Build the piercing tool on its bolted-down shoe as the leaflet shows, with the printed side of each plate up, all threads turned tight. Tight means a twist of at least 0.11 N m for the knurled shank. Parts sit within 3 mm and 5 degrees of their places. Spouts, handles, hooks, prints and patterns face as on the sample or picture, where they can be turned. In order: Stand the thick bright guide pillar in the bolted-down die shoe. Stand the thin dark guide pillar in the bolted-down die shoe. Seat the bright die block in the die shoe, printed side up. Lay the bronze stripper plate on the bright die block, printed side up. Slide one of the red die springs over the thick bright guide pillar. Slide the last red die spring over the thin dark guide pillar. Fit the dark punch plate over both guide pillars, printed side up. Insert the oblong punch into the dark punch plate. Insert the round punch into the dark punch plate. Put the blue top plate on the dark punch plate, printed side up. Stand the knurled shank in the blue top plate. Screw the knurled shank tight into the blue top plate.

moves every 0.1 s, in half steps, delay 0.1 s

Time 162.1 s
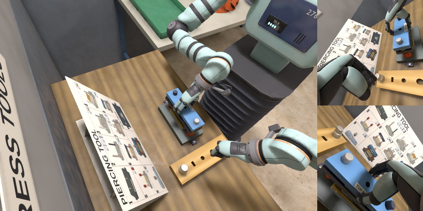C557 R540657350499600504414501449048t513510605i520571605m505570606e532629428 L559640298500600500597500474000t518463568i515459605m505463563e653591281

hold
Lt499500508i499492502m500500504
Lt498509526i500476504m499495521
Lt496530535i502465502m499474537
Lt496545526i505462498m498452535
Lt497535512m500459521
Lt499522500i504483496m503470505
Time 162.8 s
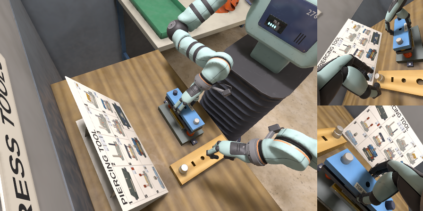C557 R540657350499600504414501449048t513510605i520571605m505570606e532629428 L559640298500600500597500474041t514488603i516428608m502441600e653591281

Lt500509499
hold
hold
Lt500501500m500499500
R501502504t502529493i499486498m500485496 L500498503500498500500t500494501i500502500m500503500
R503500503t500509499i500496500m500496499 L489508503500492500500t500489501i500508500m500509500
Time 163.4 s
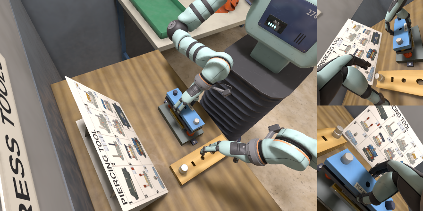C557 R540657350499600504414501449048t513510605i520571605m505570606e532629428 L559640298500600500597500474080t513510603i520414605m505411605e653591281

R503496503t500499500i500501500m500501500 L475520500500486500500t500487501i500510500m500512500
Rt500498500i500501500m500501500 L458532497500478500500m500512500
Rt500498500i500501500m500501500 L446542496499470501500t500494499i500508499m500512500
R503496503t500498500i500502500m500502500 L441548496499466501500t500496499i500510500m500512500
R503492503t500494499i500506500m500505500 L443548496499468501500t500492499i500510500m500505500
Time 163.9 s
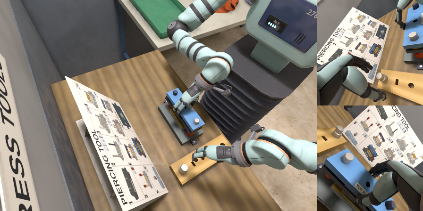C557 R540657350499600504414501449054t513507605i520573605m505573606e533629428 L550647297500600501600500491057t513496605i520426606m505426605e645596283

R503478503t500491499i500509500m500509500e494492494 L453542498497472500500t500491500i500505500m500505500
R496464504500496500500t500494500i500507500m500506500 L465534498497478500500t500498500
R472460511500476500500t500498500i500502500m500502499 L477524500499486501500t501485498i500509499m500511498
R447462520499454499500i500498500m500498499 L489516503499492501500t499500500i500501500m500501500
R436464526497442497500i500496500 L496506504t500487498i500506499m500505499
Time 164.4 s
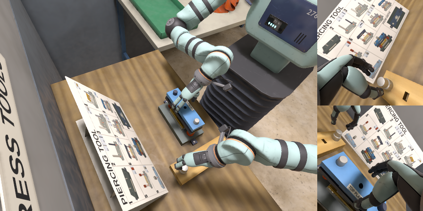C557 R537651351498600504418501442069t513499604i520582605m505580606e528625430 L538659296500600500599500514037t513486605i520437605m505437605e634603290

R430464526497438497500t500501500 Lt499504500i500496500m500496501
R429464527499436499500 L501496501
R430466526499436499500
R432470522499438499500
R435474522499442499500
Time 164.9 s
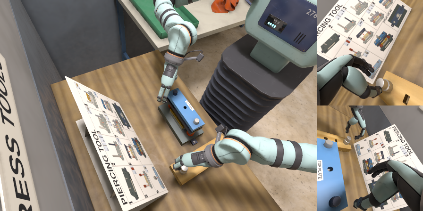C557 R518642358499600502464501407065t513500604i520578605m505579605e516608451 L537660296500600500599500515036t512485604i520436605m505436605e633604291

R445480518496450499500
R457490513497460500500
R473502512500472500500
R487506507500484500500
R497504503
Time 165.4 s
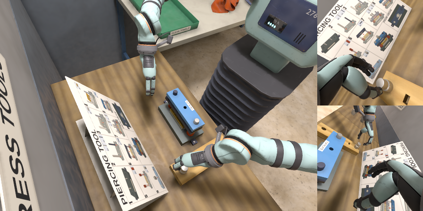C557 R504639362500600500506500400065t513500604i520578605m505579605e514602457 L537660296500600500599500515038t512486604i520435605m505436605e633604291

hold
hold
hold
R501496501500498500500 L503498500
L503510500
L501522499
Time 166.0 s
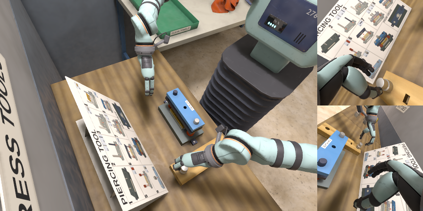C557 R503640362500600500509500400065t513500604i520578605m505579605e514603457 L537660296500600500599500515038t512486604i520435605m505436605e633604291

R503498500 L501528499
L503528500
L503520503501500501500
L503514500
L503506500
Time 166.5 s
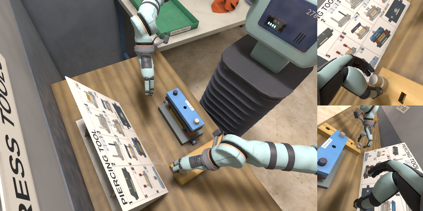C557 R503640362500600500509500400065t513500604i520578605m505579605e514603456 L537668296500600500599500515038t512486604i520435605m505435605e632608293

R503496500
hold
Lt500497500i500502500m500503500
Lt500495500i500504500m500505500
Li500504500m500505500
Lt500496500i500504500m500505500
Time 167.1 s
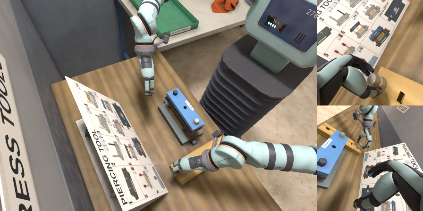C557 R503640362500600500509500400065t513500604i520578605m505579605e514603456 L537669296500600500599500515033t512484604i520437605m505438605e632608293

Lt500496500i500504500m500505500
Li500504500m500505500
Lt500497500i500504500m500506500
Lt500501500i500504500m500506500
Li500504500m500501499
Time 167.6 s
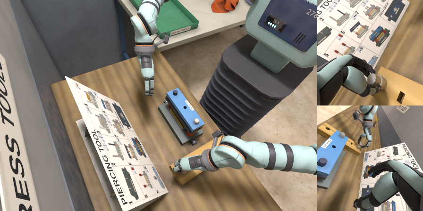C557 R503640362500600500509500400065t513500604i520578605m505579605e514603456 L537669296500600500599500515022t512479604i520443605m505445606e632608293

Li500505500
Li500505500
Lt501494499i500501499m500503499
Lt501488498i499503499m500506499
Lt502483496i499505498m500508498
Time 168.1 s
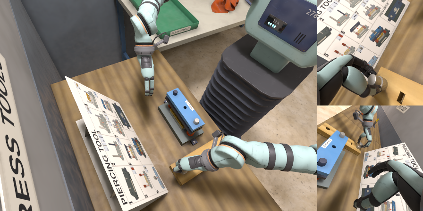C557 R503640362500600500509500400065t513500604i520578605m505579605e514603456 L537669296500600500599500515021t512481604i520448606m505447605e632608293

L501494501t501487497i499505498m500506498
L501484501
L501474501
L503472500t501486496i499506498m499507497
L503474500t501488497i499505498m499506497
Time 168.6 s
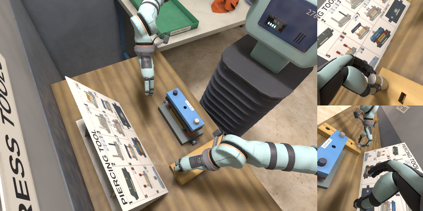C557 R503640362500600500509500400065t513500604i520578605m505579605e514603456 L537666296500600500599500515019t513479604i520447605m506448605e633607292

Lt501487496i499506498m499507497
L503492503t501485496i499507498m500508497
Lt501483495i499508498
hold
L503492500m500509496
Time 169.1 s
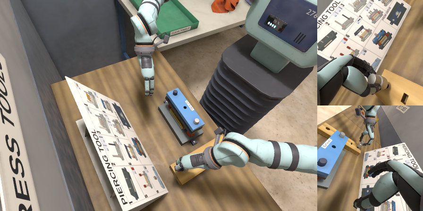C557 R503640362500600500509500400065t513500604i520578605m505579605e514603456 L537663296500600500599500515018t513479604i520447605m505448605e633606291

L503478503
L503462511500496500500
L504446527500488500500
L505434545500482500500
L505436565500474500500
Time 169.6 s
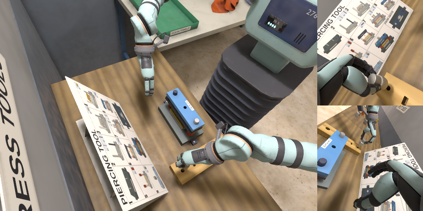C557 R503640362500600500509500400065t513500604i520578605m505579605e514603456 L537656299500600500598500519018t513479604i520447605m506448605e633603290

L504444582499468499500
L504456591499464499500
L504464593500462500500
L506470595501462499500
L506474595501462499500
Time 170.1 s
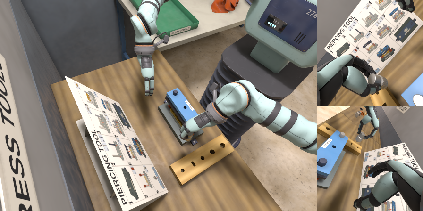C557 R503640362500600500509500400065t513500604i520578605m505579605e514603456 L538643320500600500588500548018t513479604i520447605m506448605e624601294

L507478593500462500500e431492553
L507482591499464499500t500484496
L506492578499470499500
L505502559500476500500
L505508537500484500500
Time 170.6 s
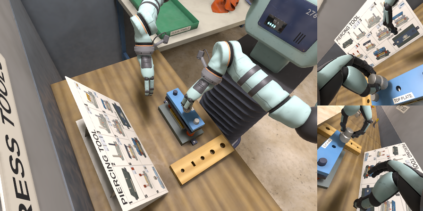C557 R503640363500600500509500400065t513500604i520578605m505579605e514603456 L539639344501600499567500574018t513479604i520447605m506448605e607599308

L505512517
hold
L504500501
hold
L503496500
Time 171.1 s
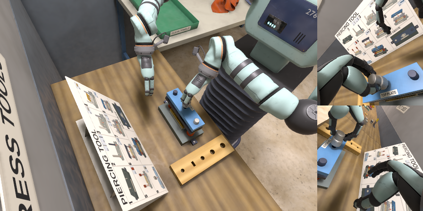C557 R503640362500600500509500400065t513500604i520578605m505579605e514603456 L539642350501600499562500579018t513479604i520447605m506448605e604600313

hold
L504500499501498501500
L504504496
L504506496500500500500
L504506499
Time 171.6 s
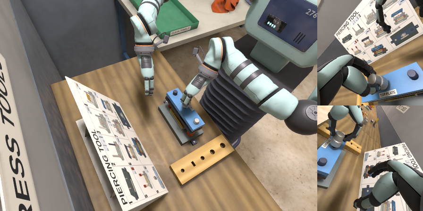C557 R503640363500600500509500400065t513500604i520578605m505579605e514603456 L539643349500600500561500579018t513479604i520447605m506448605e604601313

L504506501
L504504501
hold
hold
L503500497503546500500
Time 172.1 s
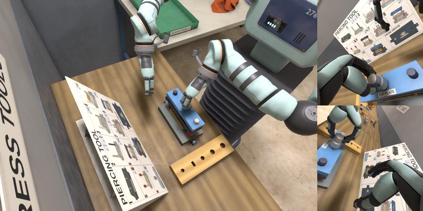C557 R503640362500600500509500400065t513500604i520578605m505579605e514603456 L540645349500600499561500579018t513479604i520447605m506448605e605602313

L501502499503594500500
L503500497501606501500e556494437
L503500497501602501500t501483495i499506498m499509496
L503500500501600501500
L503500500500600503500
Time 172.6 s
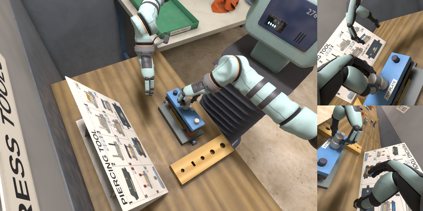C557 R503640362500600500509500400065t513500604i520578605m505579605e514603456 L539645350501600500600499509018t514479604i520447605m505448605e615601301

L501500499500600503500
L501500499500598500500
L501500499500596500500
L501500499501598501500t498485496i499508498
L501500499501598501500
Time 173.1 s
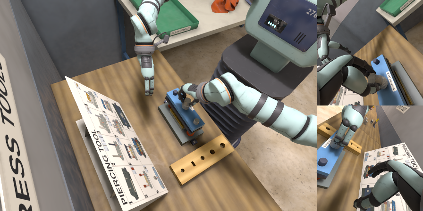C557 R503640363500600500509500400065t513500604i520578605m505579605e514603456 L539645350501600499566499425018t514478604i520446605m505448605e618596297

L501500499501598501500
L503500500500600500500
L503500500500600500500
L503500500500592500500
L503500500500582500500
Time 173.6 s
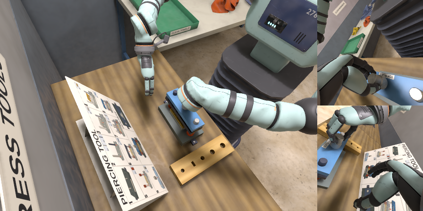C557 R503640362500600500509500400065t513500604i520578605m505579605e514603456 L539645350500600500487500401018t513478604i520446605m505448605e604596311

L503500500500550500500
hold
hold
L504500499499500501500t499488497i499506498m500508497
L504498499497498500500t500496499i500502499m500503499
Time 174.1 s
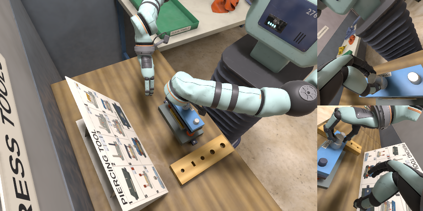C557 R503640362500600500509500400065t513500604i520578605m505579605e514603456 L539645350500600501451501413018t513478604i520447605m505448605e596593321

L504498499497494500500t500501500i500499500m500499500
L503498497499484501500i500498500m500499500
L501498499499450501500t500502500i500498500m500498500
L504498499501414501500t500502500i500498500m500498500
L506498497501398501500t500505500i500494500m500493500
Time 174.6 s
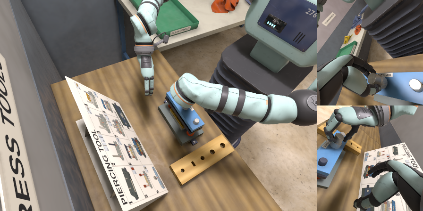C557 R503640363500600499509499400065t513500604i520578605m505579605e514603456 L539645350500600498477498403023t513480604i521444605m505445605e600595316

L504496499501394501500t500503500
L504496501501394501500
L503496503501396501500
L503496503503396503500i499500500
L503496503503396503500
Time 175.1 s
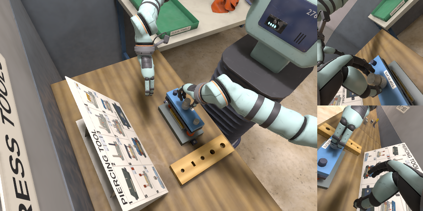C557 R503640362500600500509500400065t513500604i520578605m505579605e514603456 L539645350501600498570498429032t512483604i521438605m505439605e616596298

L504498501501398501500
L503498500501396501500
L500496500500394503500
L500496500499394501500
L500496500499394501500
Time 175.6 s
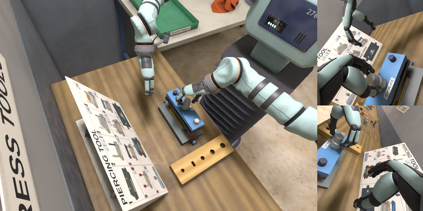C557 R503640362500600500509500400065t513500604i520578605m505579605e514603456 L540645350500600500598500519032t512484604i520439605m505439605e615597299

L503496500499396501500
L503496500497402500500
L503498500499414499500t500497500i500503500m500503500
L503498500499450499500t500495500i500505500m500505500
Lt500495500m500505500
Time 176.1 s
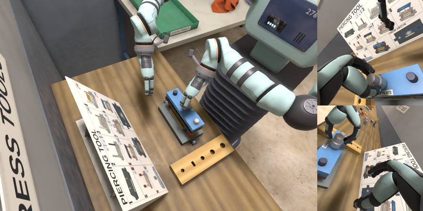C557 R503640363500600500509500400065t513500604i520578605m505579605e514603456 L539645350499600500548500588029t513482604i520440605m505440605e602598314

L504496499499504499500t500496500i500505500m500505500
L504496499500516500500t500496500i500505500m500503500
L504498499500550500500t500496500i500505500m500500499
L506498500500586500500t500497499i500501499m500502499e548516446
L506498500500602500500t500491497i500504498m500506498
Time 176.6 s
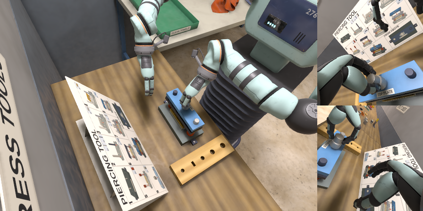C557 R503640362500600500509500400065t513500604i520578605m505579605e514603456 L539645350500600500568500573021t513478605i520445606m505443605e604599313

L503498500500606500500t501485495i499507497m500509497
L503498500500606500500t501484495i499509498m500510497
L503496500500604500500
L503498500501606499500
L503498500501606499500
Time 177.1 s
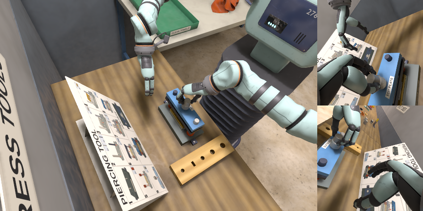C557 R503640362500600500509500400065t513500604i520578605m505579605e514603456 L540646350501600498598499482018t513476604i520446605m506445605e617598298

L501496499503604500500
L501496499503604500500
L501498499501604501500
L501498499500606500500
L501496501501606499500
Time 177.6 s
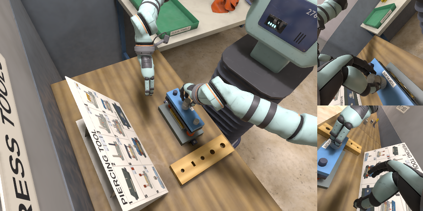C557 R503640362500600500509500400065t513500604i520578605m505579605e514603456 L540646350500600499539499408018t514477604i520446605m506445605e615596299

L501496501501604499500
L501496501500598500500
L501496501500588500500
L503496503499554499500
L503496503499518499500t498484495m499507497
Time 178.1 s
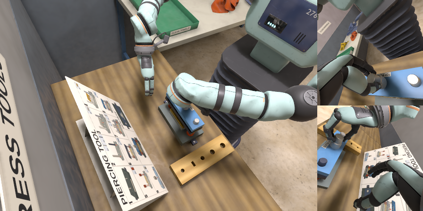C557 R503640362500600500509500400065t513500604i520578605m505579605e514603456 L539646350500600500453500412018t515477604i521446605m506446605e598593318

hold
hold
L503496503500498500500t498488497i499506498m500505498
L503496503501496501500t500496499i500502499m500502499
L501496501501494501500t501500500i500499500m501500500
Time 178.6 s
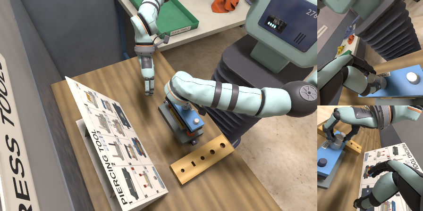C557 R503640362500600500509500400065t513500604i520578605m505579605e514603456 L539646350500600499451500413018t514477604i520446605m505446605e596593321

L501496501500484500500t501501500i500499500m500499500
L504496501500450500500t500502500i500498500m500498500
L504498499500414500500t500502500i500498500m500497500
L506498497501398501500t499504500i500494500m500494500e568514418
L506496497501396501500t499504500i499495500
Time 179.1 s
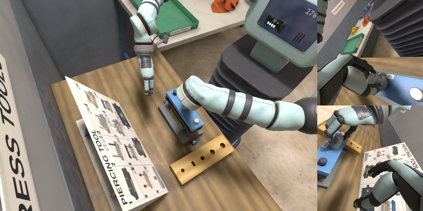C557 R503640363500600499509499400065t513500604i520578605m505579605e514603456 L539646350500600499497499400025t515481604i521443605m505442605e603596311

L504496499501396501500t498502500
L504498501501394501500
L503498503501396501500e530476468
L503498503501398501500
L503496503501396501500
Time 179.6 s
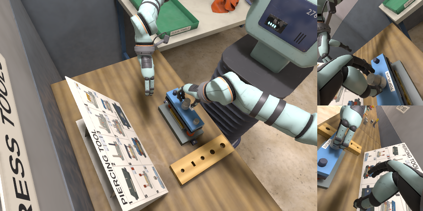C557 R503640362500600500509500400065t513500604i520578605m505579605e514603456 L540646350501600499582499443032t513483604i520439605m505438605e617592296

L503496500501394501500
L501496499501394501500
L500496500500394503500
L500496500499394501500
L501496499497396500500
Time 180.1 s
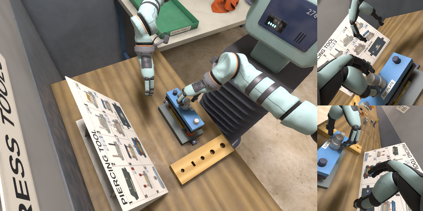C557 R503640362500600500509500400065t513500604i520578605m505579605e514603456 L540646350500600501592500539032t513483604i520439605m505438605e612594301

L503498500499402499500e442492564
L503496500499412499500t500496500i500503500m500503500
L503496500497448500500t500494500i500505500m500505500
L503496500497486500500i500505500m500505500
L506498497499504499500t500495500i500505500m500505500
